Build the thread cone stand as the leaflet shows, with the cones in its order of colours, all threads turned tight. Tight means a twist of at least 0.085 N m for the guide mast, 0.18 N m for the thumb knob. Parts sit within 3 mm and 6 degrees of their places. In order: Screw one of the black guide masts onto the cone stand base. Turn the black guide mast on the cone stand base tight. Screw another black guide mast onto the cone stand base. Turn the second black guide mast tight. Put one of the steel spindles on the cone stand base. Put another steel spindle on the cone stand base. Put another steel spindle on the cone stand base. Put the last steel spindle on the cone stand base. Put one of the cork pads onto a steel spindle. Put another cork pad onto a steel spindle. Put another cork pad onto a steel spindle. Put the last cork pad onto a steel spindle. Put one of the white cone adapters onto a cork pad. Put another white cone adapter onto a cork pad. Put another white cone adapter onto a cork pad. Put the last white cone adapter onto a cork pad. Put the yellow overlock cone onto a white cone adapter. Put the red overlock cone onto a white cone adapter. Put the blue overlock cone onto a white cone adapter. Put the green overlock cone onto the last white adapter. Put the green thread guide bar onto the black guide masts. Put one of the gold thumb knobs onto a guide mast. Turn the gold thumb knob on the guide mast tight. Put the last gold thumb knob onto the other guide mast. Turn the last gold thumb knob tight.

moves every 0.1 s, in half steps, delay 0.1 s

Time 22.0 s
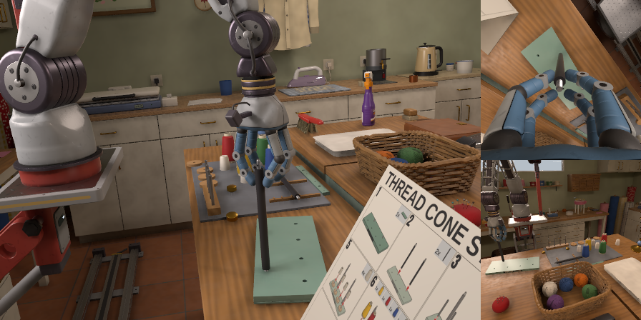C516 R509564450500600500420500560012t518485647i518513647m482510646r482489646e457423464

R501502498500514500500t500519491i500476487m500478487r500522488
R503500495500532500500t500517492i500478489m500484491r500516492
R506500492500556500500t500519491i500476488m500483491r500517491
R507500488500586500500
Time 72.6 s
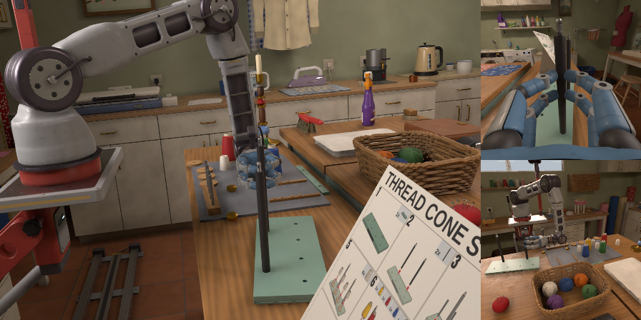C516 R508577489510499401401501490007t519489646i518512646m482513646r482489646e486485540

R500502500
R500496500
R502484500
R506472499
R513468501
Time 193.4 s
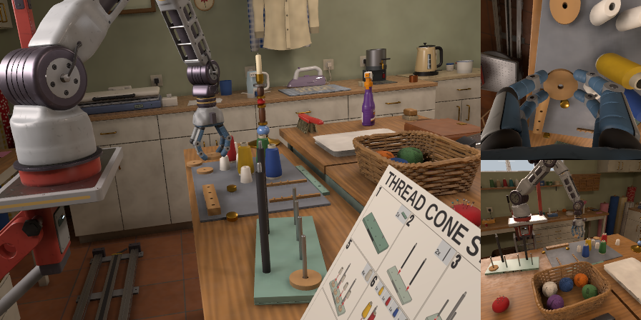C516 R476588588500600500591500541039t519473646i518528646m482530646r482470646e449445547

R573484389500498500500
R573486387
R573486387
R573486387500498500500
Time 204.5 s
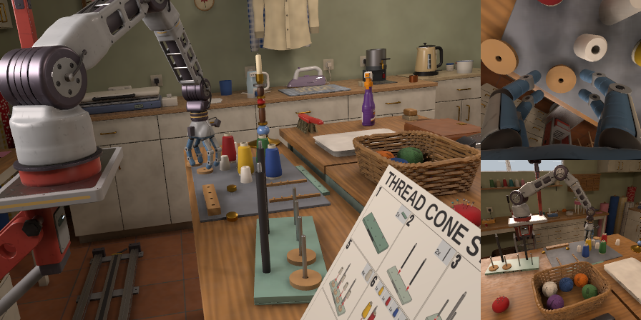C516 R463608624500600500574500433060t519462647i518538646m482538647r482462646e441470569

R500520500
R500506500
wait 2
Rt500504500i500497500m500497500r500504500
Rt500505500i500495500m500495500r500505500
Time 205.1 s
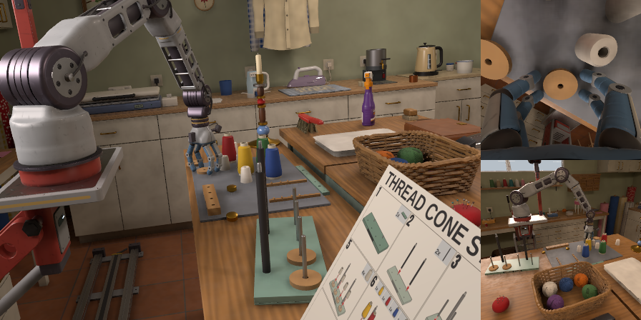C516 R463609624500600500574500433059t519463647i518537646m482538646r482462646e441472570

Rt500505500
Rt500505500i500495500m500495500r500505500
Rt500505500i500495500m500495500r500505500
Rt500505500i500495500m500495500r500505500
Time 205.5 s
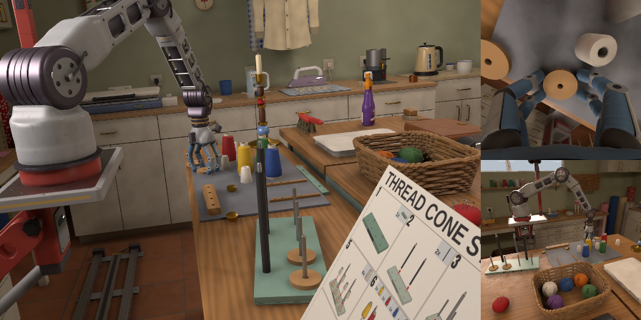C516 R463609624500600500574500433046t519469647i518531646m482534646r482467646e441472570

Rt500505500i500495500m500495500r500505500
Rt500506500i500495500m500495500r500505500
Rt500501500i500499500m500499500r500501500
Rt500504499i500494499m500493499r500506499
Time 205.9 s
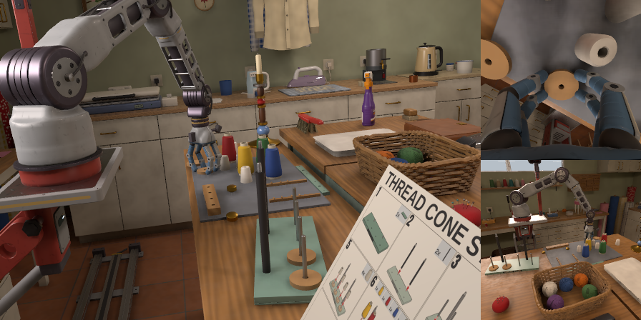C516 R463609624500600500574500433040t519473647i518529647m482532647r482469647e441472570

Rt500507497i500489497m500488497r500511497
Rr500511498
R498500500t500506498m500489498
R498496500i500491498m500490498
R500480500
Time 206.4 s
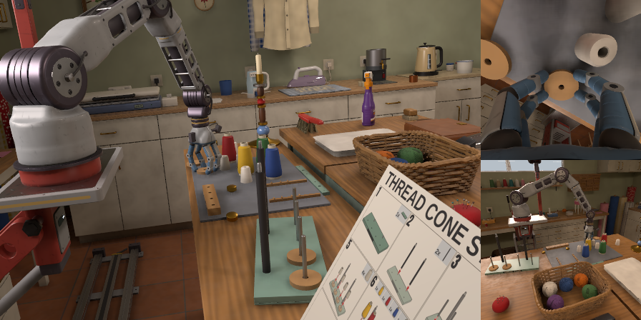C516 R463609624500600500574500433037t519474646i518527646m482531646r482470646e441472570

R500456500
R501428498
R502406491
R509394479
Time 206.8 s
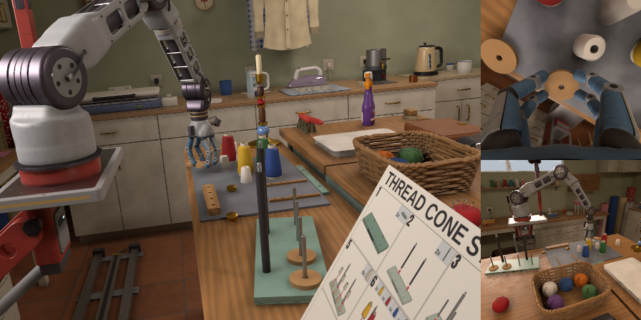C516 R463599623500600500574500433037t519474646i518527646m482531646r482470646e439462565

R514398464498498500500
R521412443
R530430422500496500500
R539444402
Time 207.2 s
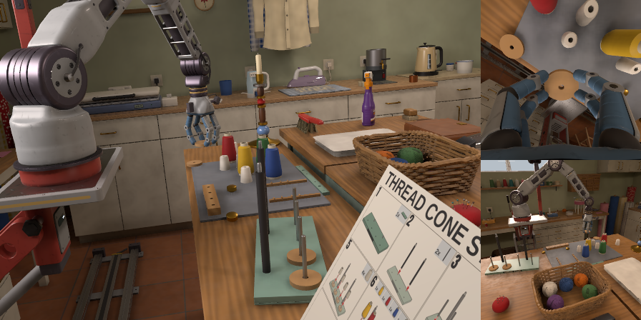C516 R467578613500600500575500434037t519474646i518527646m482531646r482470646e439446554

R542456388498496500500
R545462382498496500500
R546468377498496500500
R547468377500496500500
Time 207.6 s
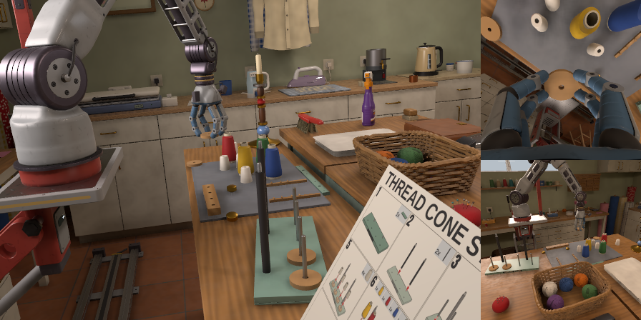C516 R475571592500600500577500436037t519474646i518527646m482531646r482470646e443434538

R547468377498496500500
R547466377498496500500
R547466375498496500500
R547466375500496498500
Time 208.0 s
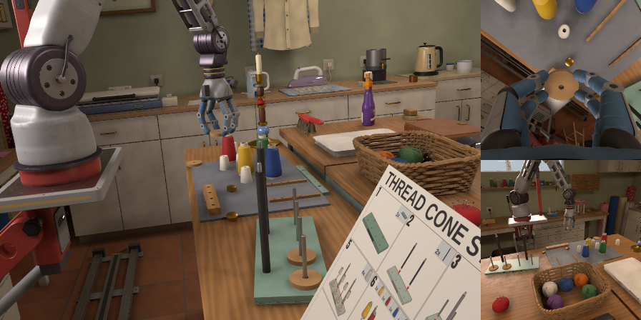C516 R484564567499600500578501438037t519474646i518527646m482531646r482470646e445426522

R547466377498494499500
R546466377
R547466377498496500500
R545466375498496500500
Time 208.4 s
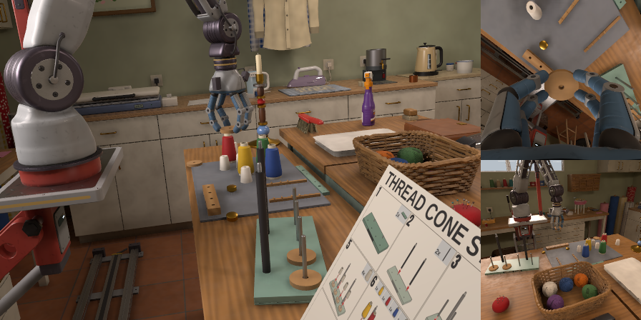C516 R493557542500600500580500440037t519474646i518527646m482531646r482470646e445420507

R547468375498496500500
R547466377498496499500
R547466377498496499500
R547466377500494498500
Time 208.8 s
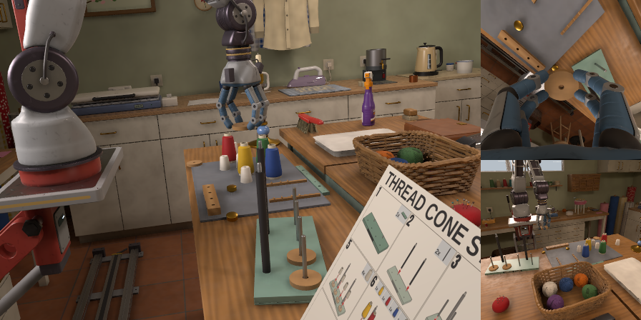C516 R503550518500600500582500443037t519474646i518527646m482531646r482470646e444416493

R547468375
R546470379498496500500
R543476384498496500500
R541488393498496500500
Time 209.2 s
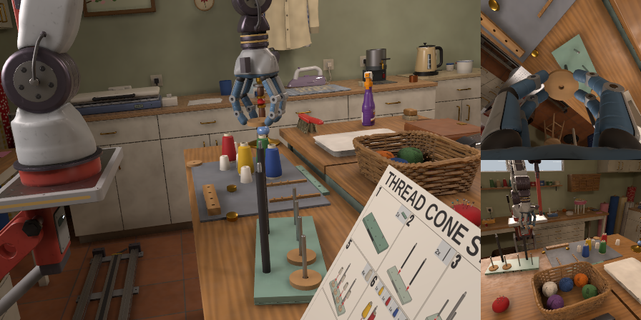C516 R512544493500600501584501446037t519474646i518527646m482531646r482470646e445416483

R537502402
R531526420498496500500
R524550438
R518576456
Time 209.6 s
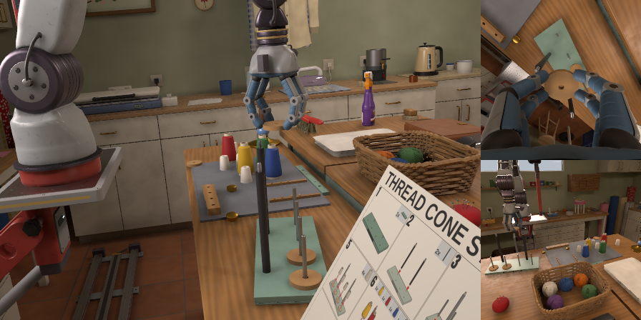C516 R519546475499600501585501448037t519474646i518527646m482531646r482470646e452419476

R511596470
R506608484
R502608493
R501596498
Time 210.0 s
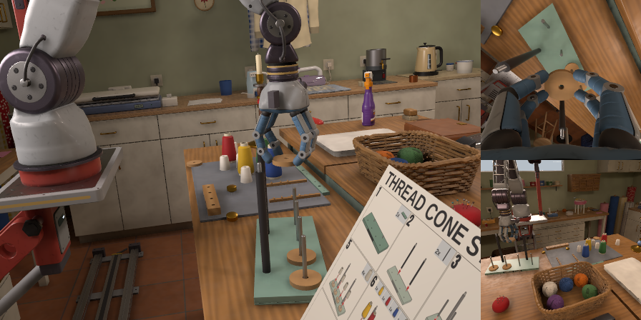C516 R521566469499600500585501448037t519474646i518527646m482531646r482470646e467428473

R500574500
R500546500
R500524500
R500510500
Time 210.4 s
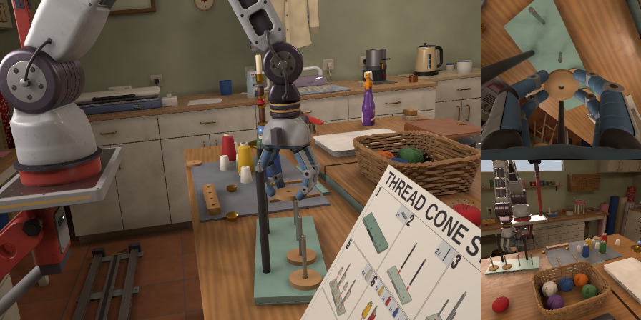C516 R521579469499600500585501448037t519474646i518527646m482531646r482470646e475434473

hold
hold
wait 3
R503500505
R507500513
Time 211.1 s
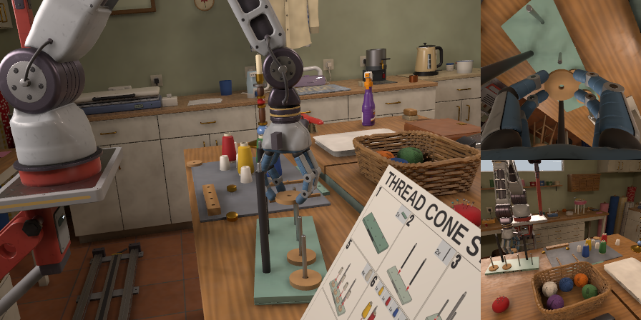C516 R521580469500600500585500448037t519474646i518527646m482531646r482470646e475435473

R513502528
R517506537
R519510534
R515514525
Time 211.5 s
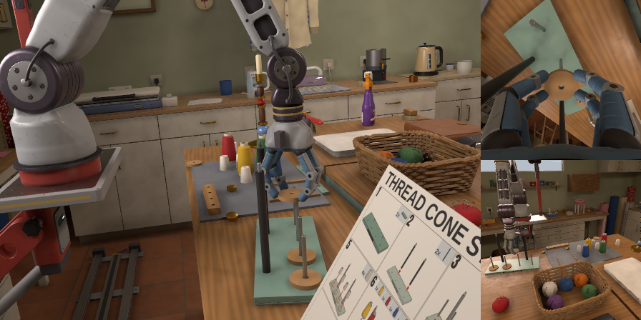C516 R525581475500600500585500448037t519474646i518527646m482531646r482470646e477436477

R507516513
R501522506
R500536500
R500554500
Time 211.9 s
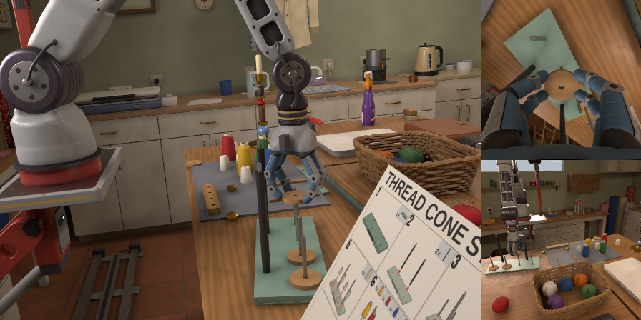C516 R525584477500600500585500448037t519474646i518527646m482531646r482470646e480440478

R500572500
R500582500
R500578500
R500566500t500505499r500511497
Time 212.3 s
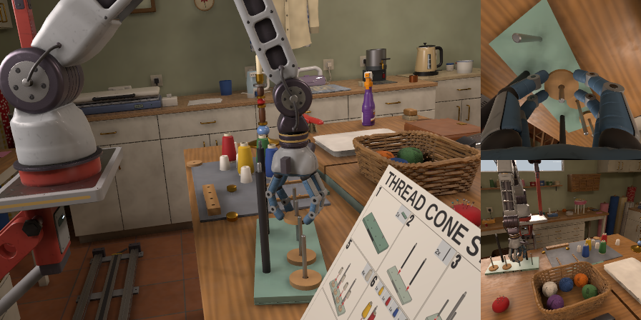C516 R525599477499600500585501448037t519474646i518527646m482531646r482470646e489451477

R500540500
R500522500
R500506500
hold
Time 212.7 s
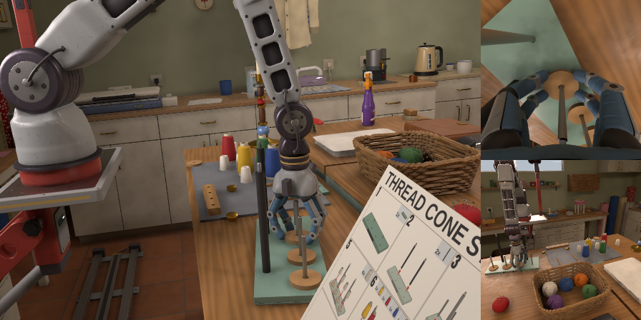C516 R525606477500600500585500448037t519474646i518527646m482531646r482470646e493455477

hold
R500500500t500504499i500494498m500492498r500508498
R500502500t500501500i500498500m500497500r500503500
Rt500499500i500501500m500501500r500499500
hold
Rt500499500i500501500m500501500r500499500
Rt500499500i500501500m500501500r500499500
R500498500t500497500i500503500m500503500r500497500
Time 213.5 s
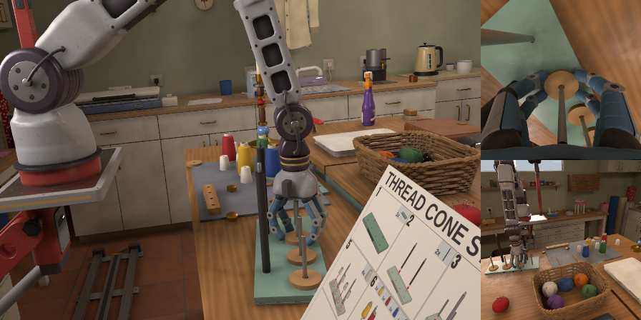C516 R525607477500600500585500448041t519472647i518529646m482532646r482468646e493455477

R500490500t500492500i500508500m500508500r500493500
R500470500t500491500i500509500m500509500r500492500
R500444500m500505500r500495500
R500412500m500501500r500499500
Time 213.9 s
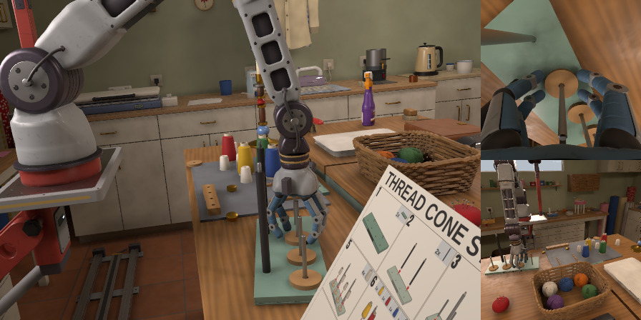C516 R525603477500600500585500448056t519464647i518536646m482539646r482462646e489451477

R500390500m500498500
R500374500
R500368500
R498366500
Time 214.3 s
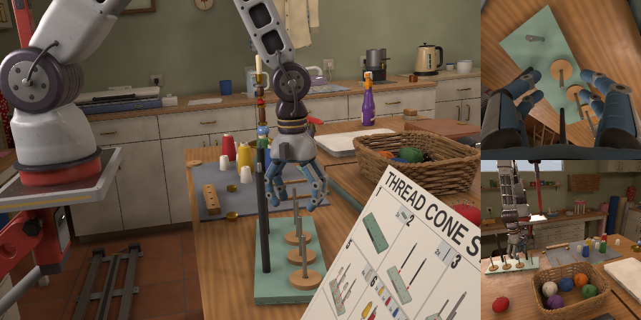C516 R525580477500600500585500448060t519462647i518538646m482539646r482462646e475434478

R499368502
R496378509
R494390518
R487410530500498500500
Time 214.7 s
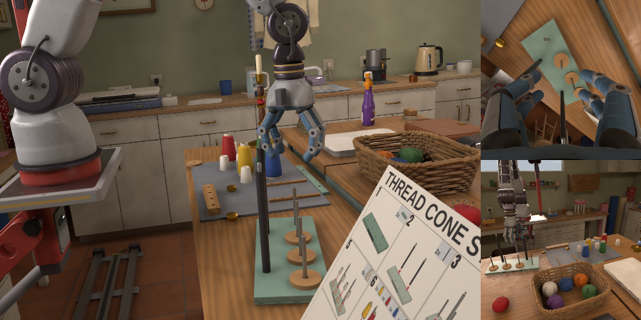C516 R525555478500600500585500448060t519462647i518538646m482538646r482462646e458422479

R480430544
R472458563
R467482581
R460506595500498502500
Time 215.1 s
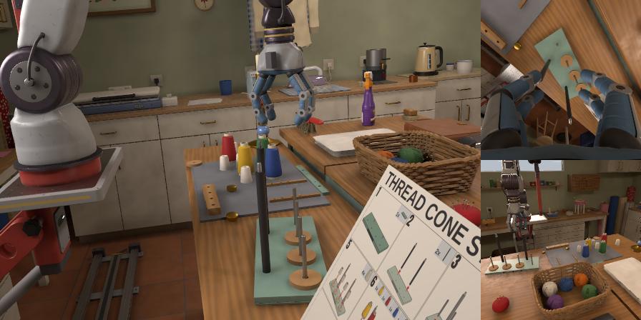C516 R520542488500600500586500449060t519462647i518538646m482538646r482462646e448417483

R454520606
R454532613500498500500
R451536617500498500500
R450538620
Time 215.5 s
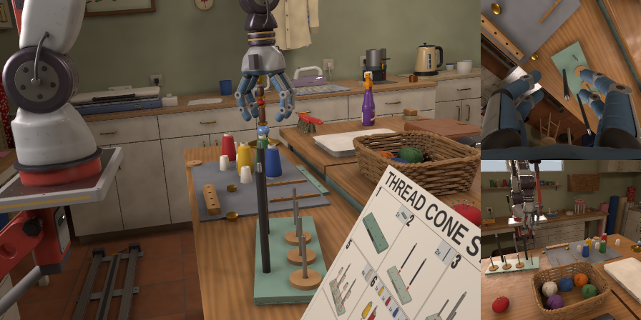C516 R511546510500600499586499450060t519462647i518538646m482538646r482462646e447417493

R448540620502498500500
R449540618
R449540618502498501500
R450540620502498501500
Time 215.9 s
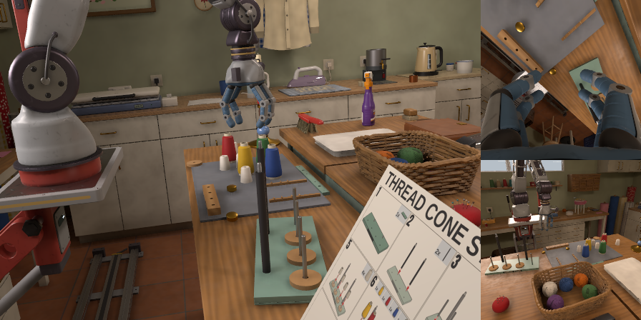C516 R501554533500600499587499451060t519462647i518538646m482538646r482462646e447420505

R450542620
R449542618502498500500
R449542618
R449544618502496500500
